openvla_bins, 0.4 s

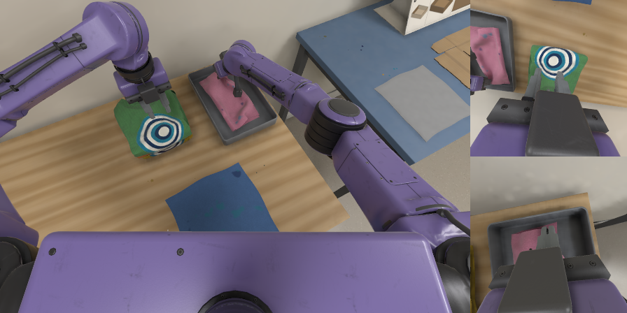R -45 -312 818, -28 -19 94, 89 -41 18, 2. L -189 -118 550, 0 41 91, -89 42 -18, 30. Base. Head 0 66. Camera 657, 0 -41 -91

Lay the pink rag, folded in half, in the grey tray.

128 129 131 129 128 128 8 128 128 128 128 128 128 81 128 128 128 128 128
